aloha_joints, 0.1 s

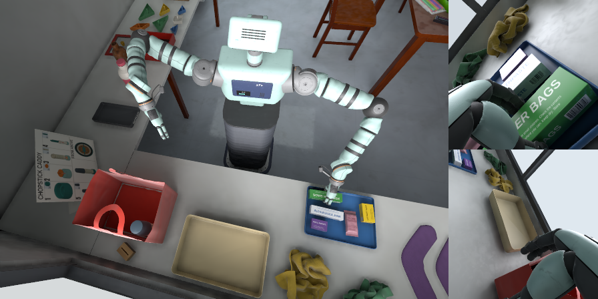R joints 76 123 -56 124 142 -64 7, 373 -352 383, 0 0 -100, 84 54 0, 73, tips 13 -4 105, 18 82 106, 4 82 105. L joints 42 86 -73 99 45 -26 68, 463 443 29, 0 0 -100, -100 1 0, 42, tips 13 -10 105, 18 -66 106, 4 -65 106. Torso joints 250. Base. Camera 784 53 1183, -40 -14 -91, -18 98 -7
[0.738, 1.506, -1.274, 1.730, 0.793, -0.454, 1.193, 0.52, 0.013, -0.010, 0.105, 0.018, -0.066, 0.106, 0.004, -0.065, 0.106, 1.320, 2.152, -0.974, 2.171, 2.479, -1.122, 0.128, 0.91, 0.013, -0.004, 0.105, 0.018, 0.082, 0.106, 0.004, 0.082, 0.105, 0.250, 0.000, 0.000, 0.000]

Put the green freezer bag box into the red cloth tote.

[0.738, 1.506, -1.274, 1.730, 0.793, -0.454, 1.193, 0.33, 0.013, -0.009, 0.105, 0.018, -0.060, 0.106, 0.004, -0.065, 0.105, 1.320, 2.152, -0.974, 2.171, 2.479, -1.122, 0.128, 0.90, 0.013, -0.003, 0.105, 0.018, 0.082, 0.106, 0.004, 0.082, 0.105, 0.250, 0.000, 0.000, 0.000]
